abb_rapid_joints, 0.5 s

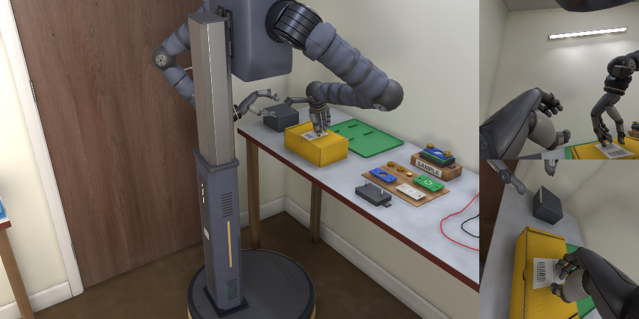R joints 49 24 -108 114 7 -60 49, 317 28 99, 14 -12 -98, 49 87 -4, 23, tips 15 32 125, 22 79 128, 4 61 125, -13 61 122, -27 63 109. L joints -52 24 -22 98 19 69 5, 201 166 178, 86 -42 -29, -40 -21 -89, 40, tips 15 -19 124, 21 -74 125, 4 -75 125, -13 -75 122, -27 -77 110. Torso joints 881. Base. Camera -637 -1385 911, 35 80 -48, 91 -42 -4
T_ROB_R: MoveAbsJ [49.2,24.3,-107.8,114.1,7.3,-60.0,49.2], vmax, fine, tool0;
T_ROB_R: g_MoveTo 22.6;
T_ROB_R: Set_thumb [14.9,32.4,124.6];
T_ROB_R: Set_index [22.0,79.3,128.3];
T_ROB_R: Set_middle [4.0,60.6,125.0];
T_ROB_R: Set_ring [-12.5,61.1,122.0];
T_ROB_R: Set_little [-27.2,63.2,109.5];
T_ROB_L: MoveAbsJ [-52.1,24.3,-22.0,98.0,18.8,68.7,4.9], vmax, fine, tool0;
T_ROB_L: g_MoveTo 39.8;
T_ROB_L: Set_thumb [15.0,-19.4,124.4];
T_ROB_L: Set_index [20.9,-73.8,125.0];
T_ROB_L: Set_middle [4.1,-74.6,125.3];
T_ROB_L: Set_ring [-12.6,-75.1,121.7];
T_ROB_L: Set_little [-27.4,-77.0,109.5];
Set_torso [880.7];
Set_base [0.0,0.0,0.0];

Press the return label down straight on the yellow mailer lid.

T_ROB_R: MoveAbsJ [48.0,24.2,-108.3,112.2,6.3,-58.8,49.2], vmax, fine, tool0;
T_ROB_R: g_MoveTo 9.0;
T_ROB_R: Set_thumb [15.1,33.1,124.7];
T_ROB_R: Set_index [20.4,51.1,122.1];
T_ROB_R: Set_middle [4.0,60.2,125.4];
T_ROB_R: Set_little [-27.3,63.1,109.5];
T_ROB_L: MoveAbsJ [-52.7,24.7,-21.5,98.7,19.1,68.4,4.9], vmax, fine, tool0;
T_ROB_L: g_MoveTo 39.9;
T_ROB_L: Set_thumb [15.3,-20.1,124.4];
T_ROB_L: Set_index [20.8,-73.8,125.0];
T_ROB_L: Set_middle [4.1,-73.9,125.2];
T_ROB_L: Set_ring [-12.6,-75.1,121.6];
T_ROB_L: Set_little [-27.5,-76.4,109.3];
Set_base [-0.1,0.0,0.0];
